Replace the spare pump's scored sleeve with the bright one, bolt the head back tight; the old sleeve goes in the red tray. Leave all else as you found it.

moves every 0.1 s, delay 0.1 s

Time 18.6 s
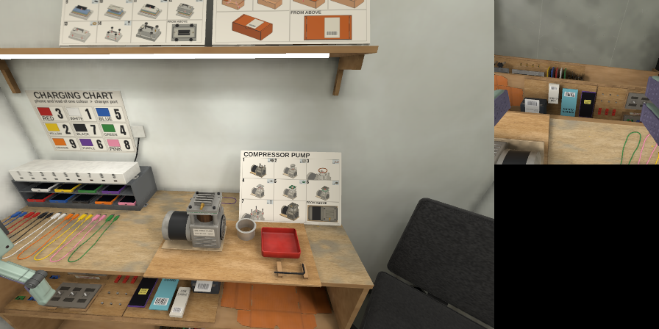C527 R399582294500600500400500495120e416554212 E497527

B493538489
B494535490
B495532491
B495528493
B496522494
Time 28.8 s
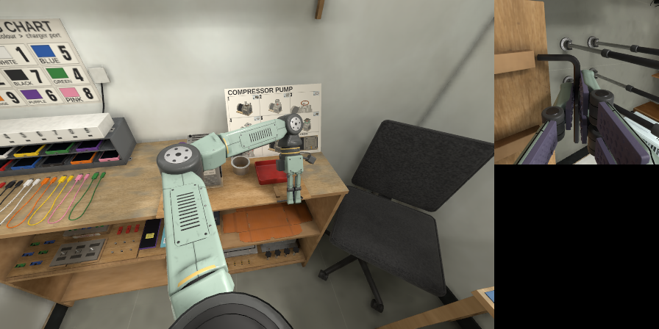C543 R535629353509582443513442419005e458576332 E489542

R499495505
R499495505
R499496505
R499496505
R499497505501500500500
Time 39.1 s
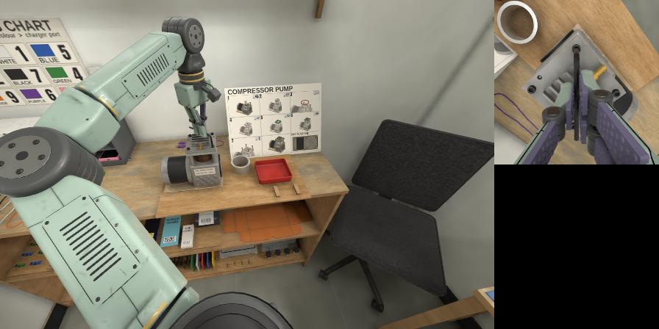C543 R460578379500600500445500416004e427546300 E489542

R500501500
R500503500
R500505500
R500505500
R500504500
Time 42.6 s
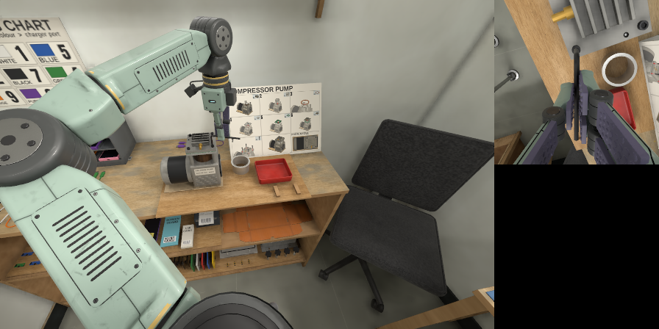C543 R476578370500600501548500588004e428540298 E489542

R490500486500557500500
R487500488499558500500
R485500492499557500500e491508493
R484500495500556500500e493501491
R483500499500556501500e494503493
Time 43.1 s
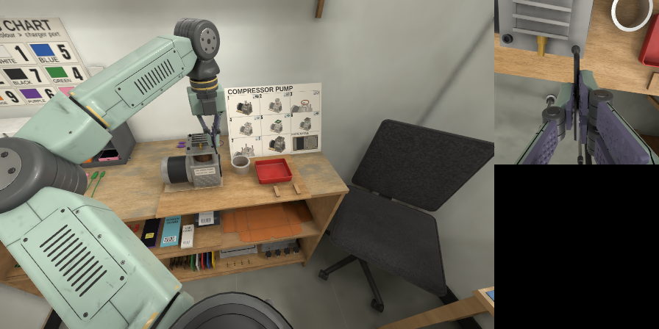C543 R468578365500600500600500500004e422547294 E489542

R483500502500558501500e496501495
R484500506500557500500e498504500
R485500509500557500500e501498500
R488501512500557500500e503500504
R491500514500556501500e505496505
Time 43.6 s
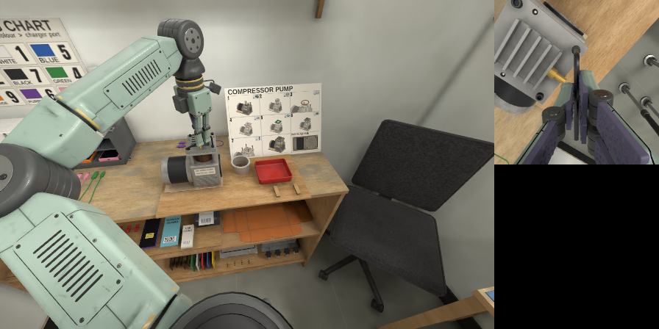C543 R461578369500600500558500419004e421547294 E489542

R494500516501558501500e506499509
R497499518501558500500e508500512
R501500518500558500500e510498512
R504500517500556500500e511499514
R504501510501538500500
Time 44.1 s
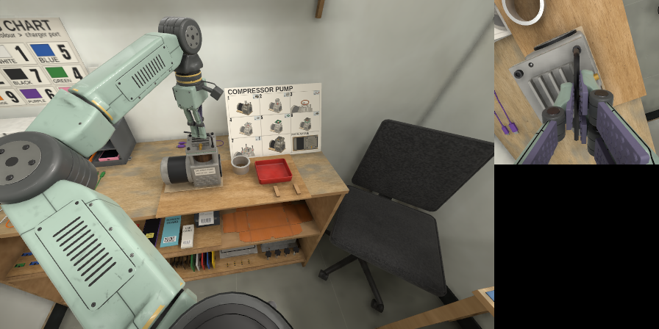C543 R460578378500600500458500409004e426547300 E489542

R502503504501517500500
R500504500
R500505500
R500504500
hold
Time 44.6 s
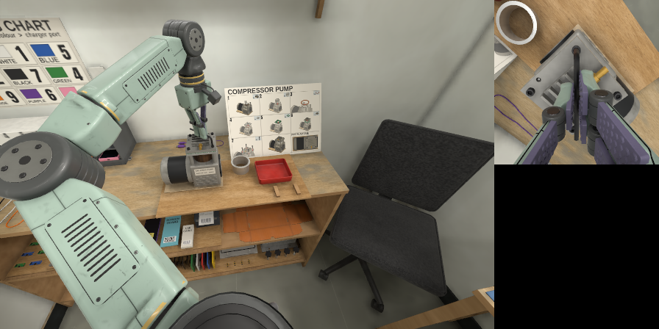C543 R460580379500600500445500417004e426548301 E489542

R500501500
hold
R500501500500498500500
R498501495500480500500
R495500488500458500500
R497500483500446500500
R500500482499442500500
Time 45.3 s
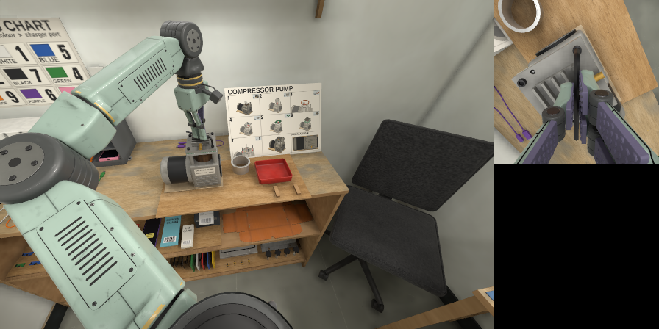C543 R459580376500600501483501402004e423546296 E489542

R504500483499442500500
R507500484499442500500
R511500486499443500500
R513500489499445499500
R515500492499444499500e503491496
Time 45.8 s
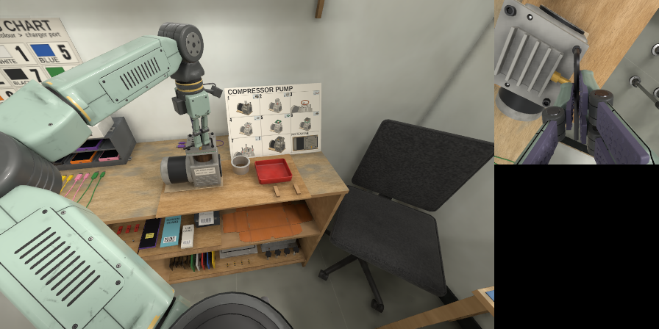C543 R463580367499600500584501445004e424536288 E489542

R517500495500444499500e501499502
R517500499500445500500e500508509
R518500502500443500500e503505510
R517500506500442499500e505505512
R515500509500442499500e505509516
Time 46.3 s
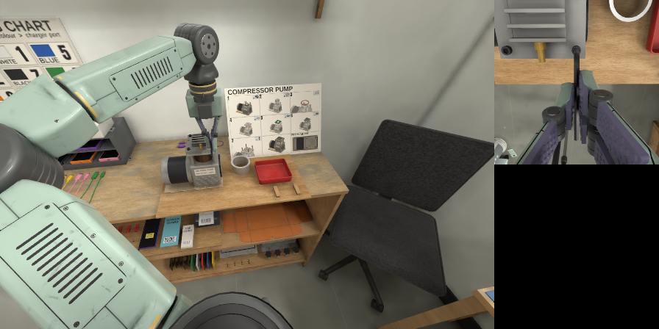C543 R471580366499600500594501535004e425537292 E489542

R513500513500441500500e508504515
R510500515501441500500e509503515
R506500516501442500500e509500512
R503500518501442500500e509500511
R499500518501442500500e508500510
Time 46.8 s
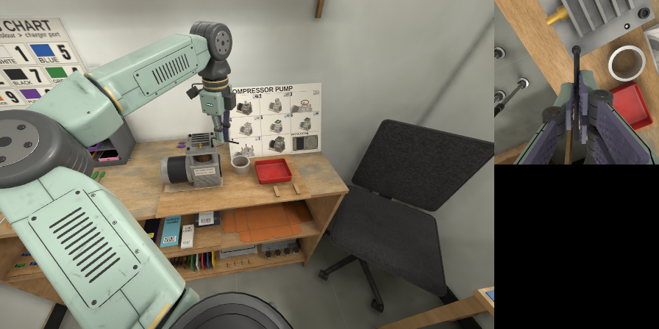C543 R477580373500600499512501599004e430538300 E489542

R496500517501443501500e508496507
R495498512501460500500
R498494504501486500500
R502493496501515500500
R505496488501540501500
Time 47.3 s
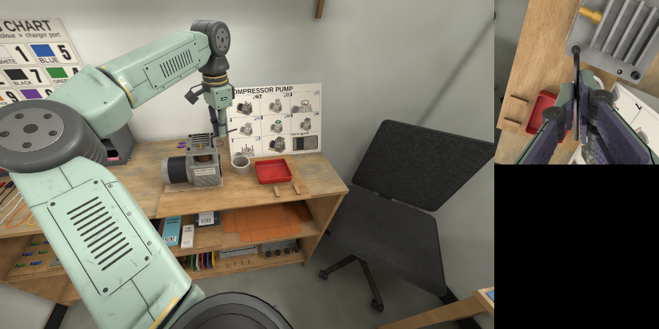C543 R476578379500600500455500590004e433537302 E489542

R504500483500554501500
R500500482499556500500
R496500483499556500500
R494501484500556500500
R491501486500558500500
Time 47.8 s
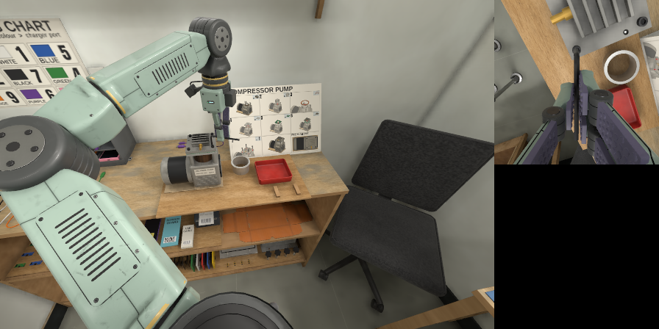C543 R476578370500600501554499584004e426544298 E489542

R488500489499557500500e490512494
R485500491499557501500e492502489
R483500494500557501500e493497487
R483499498500557500500e494498489
R483500502500558500500
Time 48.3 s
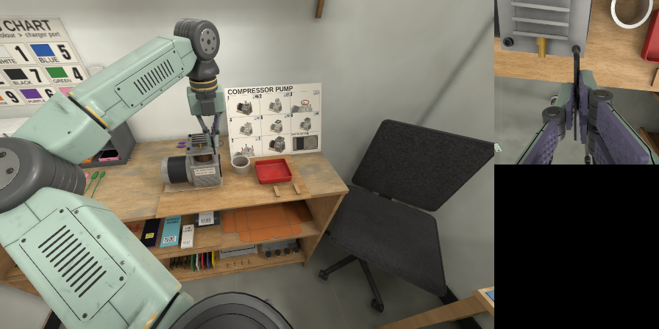C543 R468578366500600500600500494004e421546293 E489542

R483500506500558500500e497506500
R485500509500557500500e500502501
R487500511500558501500e503494501
R490500514500558501500e505498506
R493500516500558501500e507497508
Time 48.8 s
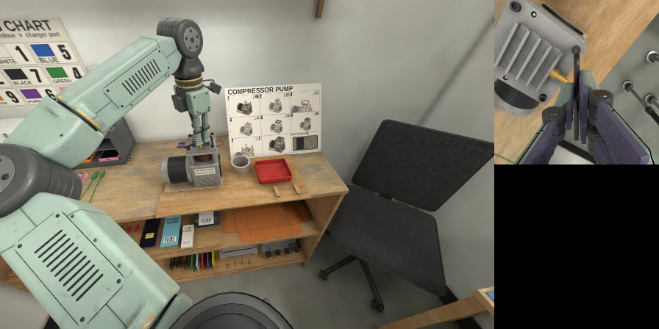C543 R461578370500600500552500415004e422547295 E489542

R496501517500557500500e508498510
R500499517501557500500e508502513
R504500517501558500500e509502514
R505501512500542500500e508495507
R503502505500519500500e504494502
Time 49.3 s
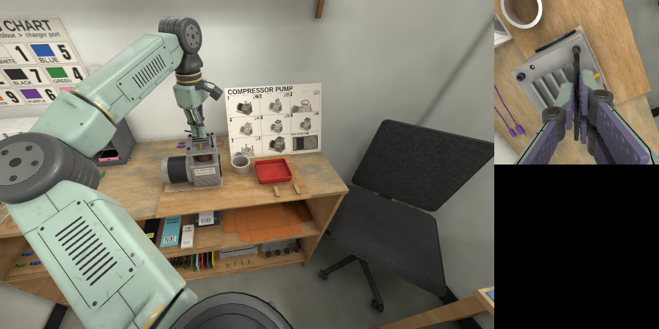C543 R460578379500600500453500412004e427546301 E489542

R500503501
R500506500
R500505500
hold
R500501500
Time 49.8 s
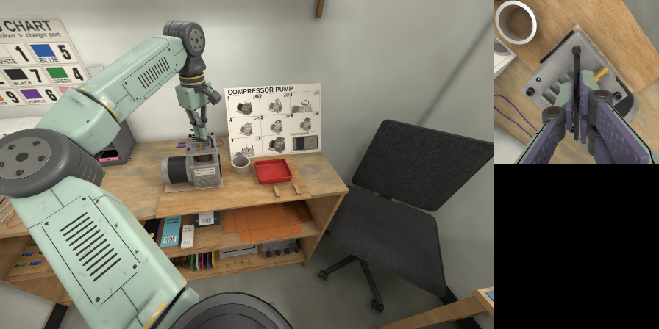C543 R460580379500600500445500416004e426547300 E489542

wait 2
R498501496500485500500
R496500489500462500500
R496500484500447500500
R499500482500442500500
R503500482499442500500
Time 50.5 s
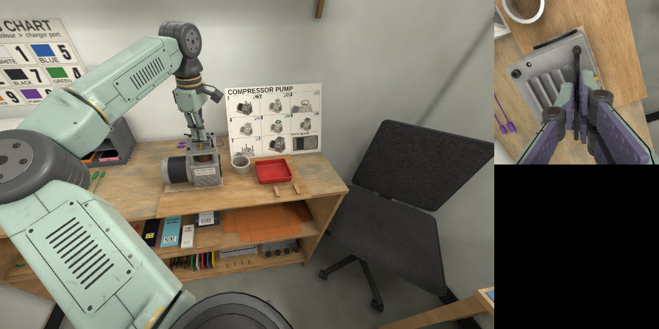C543 R459580373500600501511501401004e423542293 E489542

R507500483499443500500
R510500486499444500500
R513500488499445499500e501491493
R515500492499445499500e500499499
R516500495499444499500e502500502
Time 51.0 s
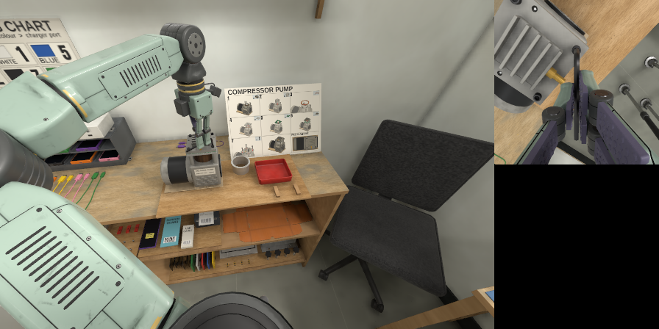C543 R465580366500600500592500460004e424536288 E489542

R517500498500445500500e502503506
R517500502500443500500e501509511
R517500505500442500500e502511515
R516500509500442499500e506505513
R514500512501441500500e507504514
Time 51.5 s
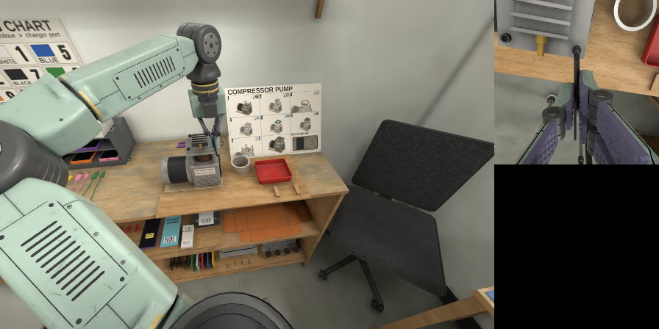C543 R474580367500600499580501560004e426538294 E489542

R510500514501442500500e509500513
R507500516501442500500e509502513
R503500517501443500500e510499511
R500500518501442500500e510494508
R496500517501443500500e507499509
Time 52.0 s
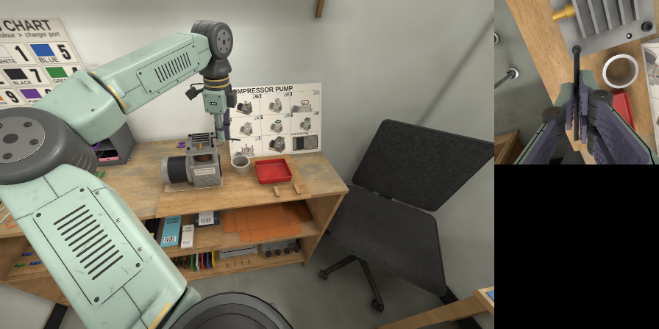C543 R477580375500600499495501600004e431537300 E489542

R495499514500455500500e505501507
R497495506e504499503
R501493498501508501500e500500499
R504495489501535501500e494506497
R504499484500552500500e490511497
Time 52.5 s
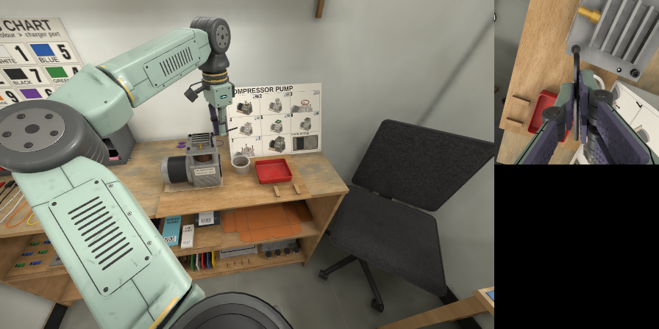C543 R476578378500600500459500591004e432538302 E489542

R501501483500558500500e488514496
R498500483500558500500e488510493
R495500483500557500500e488510492
R491500485499556500500
R488501487499558500500e489510492
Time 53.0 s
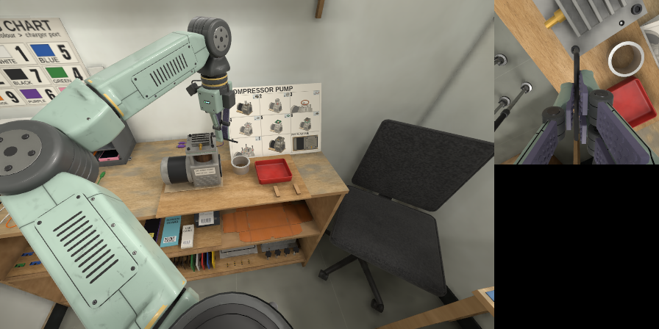C543 R475578369500600501568499573004e425545298 E489542

R486500491499557500500e491504490
R484500494500557500500e492501489
R483500497500556500500e494501491
R483500501500557500500e495504495
R483500505500557500500e497501496
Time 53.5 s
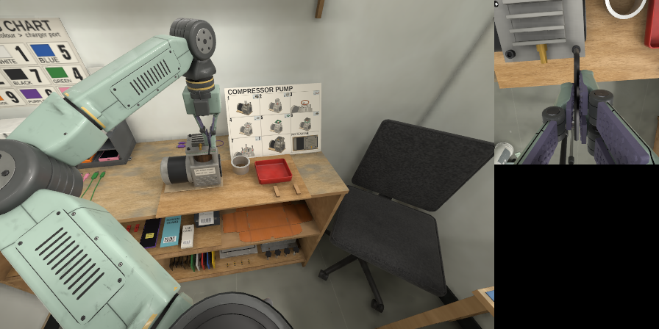C543 R467578366500600500599500487004e421547293 E489542

R484500508500556501500e499503501
R486500511500557501500e502499502
R490500513500556500500e504499505
R493499515501557500500e506495506
R496500517501557500500e507498510
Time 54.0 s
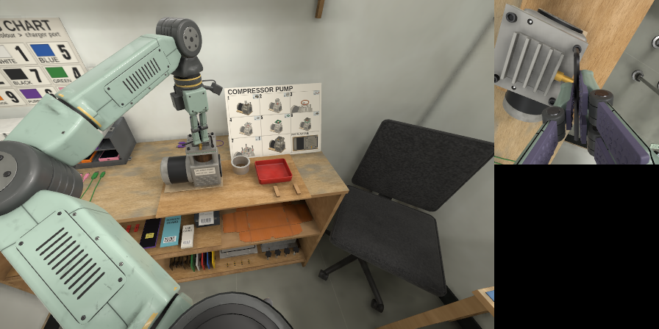C543 R460578371500600499538499407004e422547295 E489542

R500500518501558501500
R503501517500558500500e510500514
R504501514500547500500e510495510
R503501507501525500500
R501503501
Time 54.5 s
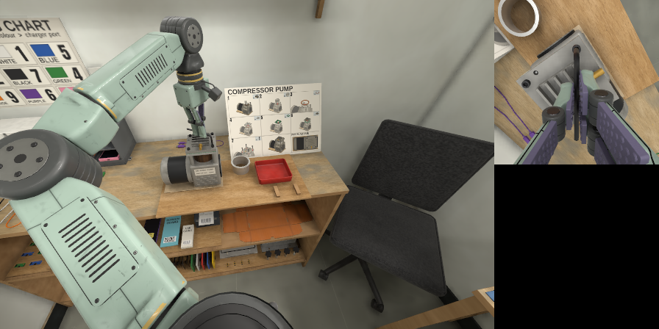C543 R460578379500600500447500415004e426547301 E489542

R500505500500501500500
R500505500
hold
R500501500
hold
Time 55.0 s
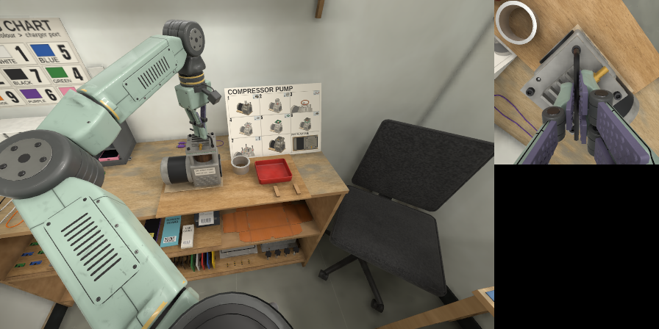C543 R460580379500600500445500416004e426547301 E489542

hold
R497501493500476500500
R495500486500452500500
R497500482500443500500
R501500482499443500500
R505500482499442500500
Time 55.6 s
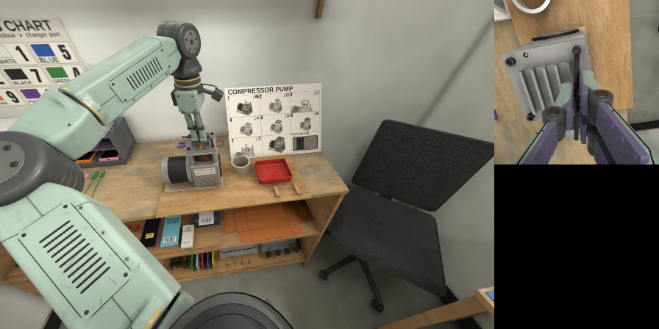C543 R459580373500600501519501402004e423543293 E489542

R508500484499442500500
R511500487499444500500
R514500489499443499500e502489493
R515500493499445499500e500500500
R516500496499445499500e501501503
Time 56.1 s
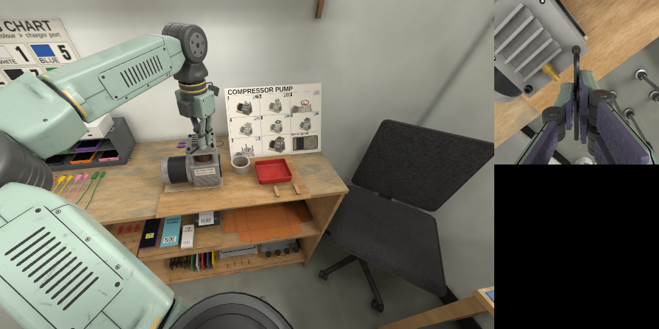C543 R466580366500600500598500478004e424536288 E489542

R517500500500445500500e503503507
R518500503500443500500e503506511
R517500507500442500500e504509515
R515500510500443500500e506505514
R512500513501443500500e507505514
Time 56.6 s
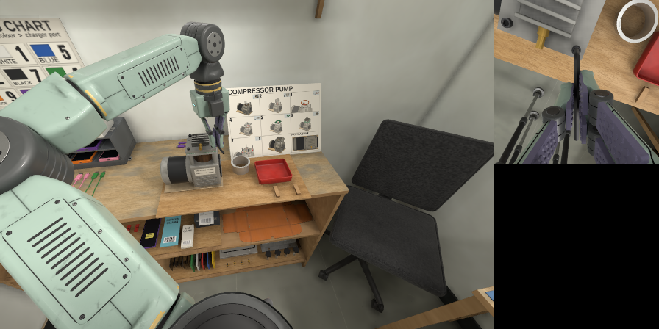C543 R475580369500600499567501574004e426538294 E489542

R510500515501441500500e509500512
R505500517501442500500e508503513
R502500518501442500500e509501512
R498500518501443500500e510494507
R495500517501444500500e511488503
